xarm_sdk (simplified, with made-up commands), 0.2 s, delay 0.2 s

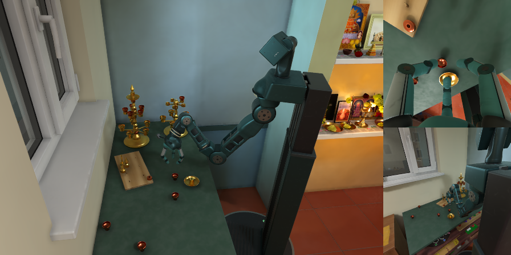R 502 73 112, 0 0 -100, -76 -66 0, 44, tips 0 -31 152, 27 15 153, -26 15 152. Base. Camera 184 1200 1019, 17 -84 -51, -98 -21 3
arm.set_servo_cartesian([502.2, 73.1, 112.0, 180.0, 0.1, -49.0])
arm.set_gripper_position(255)
arm.move_thumb(0.0, -30.5, 152.4)
arm.move_index(26.7, 15.4, 152.7)
arm.move_middle(-26.1, 15.1, 152.2)
base.move(0.0, 0.0, 0.0)

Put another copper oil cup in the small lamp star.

arm.set_servo_cartesian([482.4, 99.3, 75.2, 179.6, 0.2, -44.8])
arm.set_gripper_position(254)
arm.move_thumb(0.0, -29.8, 152.3)
arm.move_index(26.7, 15.5, 152.6)
arm.move_middle(-26.4, 14.9, 152.2)
